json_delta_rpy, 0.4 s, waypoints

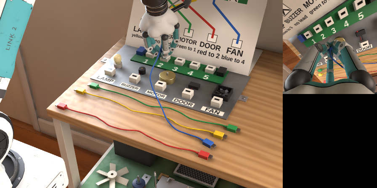R 680 -69 909, 21 0 -98, -97 -12 -21, 8, tips 0 -11 149, 15 -3 149, 7 11 148, -6 10 147, -14 -4 149. Base. Camera -264 -532 1583, 68 39 -62, 47 -88 -4

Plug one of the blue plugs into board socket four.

{"arm": {"position": {"x": 53.2, "y": -61.7, "z": -3.5}, "rotation": {"roll": -0.1, "pitch": 0.9, "yaw": -1.5}, "grip": 0.00, "thumb": {"thumb_x": 0.0, "thumb_y": 16.0, "thumb_z": -8.9}, "index": {"index_x": -4.7, "index_y": -0.5, "index_z": -1.9}, "middle": {"middle_x": -6.1, "middle_y": -10.4, "middle_z": -6.6}, "ring": {"ring_x": 5.4, "ring_y": -9.7, "ring_z": -5.9}, "little": {"little_x": 5.0, "little_y": -0.1, "little_z": -2.0}}, "base": {"forward": 0.1, "left": 0.0, "turn_left": 0.0}}
